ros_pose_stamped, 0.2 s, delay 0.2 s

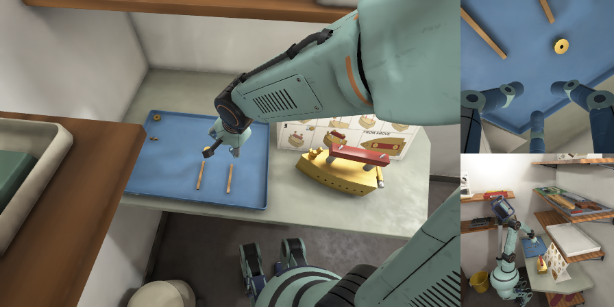R 391 167 101, 33 6 -94, 92 21 33, 38, tips 0 -27 147, 23 13 147, -24 14 146. Base. Head -7 59. Camera 48 202 597, 51 -6 -86, -11 -99 0
pose: {position: {x: 0.3913, y: 0.1669, z: 0.1006}, orientation: {x: 0.617, y: 0.769, z: 0.126, w: 0.111}}
gripper: {position: 0.0381}
thumb: {thumb_x: 0.0000, thumb_y: -0.0269, thumb_z: 0.1468}
index: {index_x: 0.0235, index_y: 0.0134, index_z: 0.1467}
middle: {middle_x: -0.0235, middle_y: 0.0136, middle_z: 0.1463}
base: {forward: 0.0000, left: 0.0000, turn_left: 0.000}
head: {pan: -0.114, tilt: 1.029}

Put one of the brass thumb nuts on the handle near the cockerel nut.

pose: {position: {x: 0.4092, y: 0.2138, z: 0.0719}, orientation: {x: 0.404, y: 0.912, z: 0.043, w: 0.058}}
thumb: {thumb_x: 0.0000, thumb_y: -0.0275, thumb_z: 0.1463}
index: {index_x: 0.0230, index_y: 0.0137, index_z: 0.1468}
middle: {middle_x: -0.0238, middle_y: 0.0137, middle_z: 0.1464}
